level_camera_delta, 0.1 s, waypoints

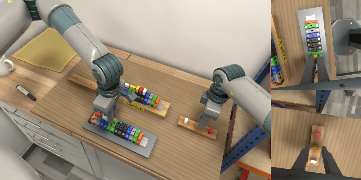R 292 666 394, 0 100 0, -43 0 -90, 39. L -66 638 388, -1 100 0, -42 -1 -91, 9. Base. Camera 748, 3 77 64, 100 -4 0

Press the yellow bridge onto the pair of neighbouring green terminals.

R500500500500500500500 L500510500500500500491 B500500500
